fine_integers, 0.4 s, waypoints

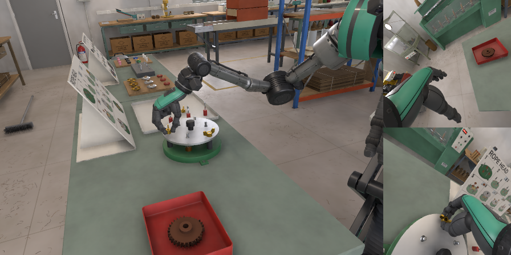R 495 -551 85, 1 -2 -100, 82 -57 2, 10, tips 15 33 124, 24 57 125, 6 59 125, -10 43 56, -22 42 51. L 460 1 264, 0 0 -100, -100 0 0, 96, tips 15 12 123, 21 -106 124, 4 -106 125, -13 -107 122, -28 -104 102. Camera 891 87 468, -54 -71 -46, -77 63 -6
49504,-55107,8531,27658,14423,44,986,1484,3297,12434,2382,5651,12528,599,5913,12536,-1004,4342,5573,-2189,4200,5097,46028,111,26365,22217,-22209,-1,9600,1511,1200,12309,2107,-10570,12422,399,-10625,12528,-1252,-10685,12156,-2814,-10441,10220

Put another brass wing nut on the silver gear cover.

49551,-55175,8534,27651,14410,57,1484,1485,3125,12439,2380,5981,12543,596,6250,12550,-1016,4371,5553,-2140,4160,5115,46060,68,26359,22220,-22212,-9,9600,1511,1200,12309,2107,-10570,12422,399,-10625,12528,-1252,-10685,12156,-2814,-10441,10219
